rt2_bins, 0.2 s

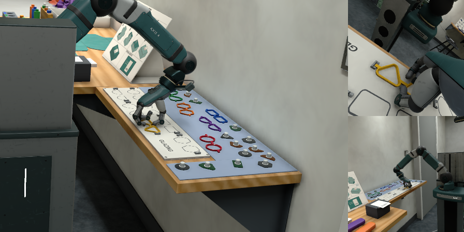R 82 -415 0, -11 -1 -99, 4 100 -1, 10, tips 18 29 106, 18 65 107, 7 43 74. Base. Camera -1550 187 653, 87 -36 -33, -35 -93 11

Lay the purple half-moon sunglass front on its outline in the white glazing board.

0 128 128 133 128 128 128 227 128 128 128 128 128 128 128 128 128 128 128 128
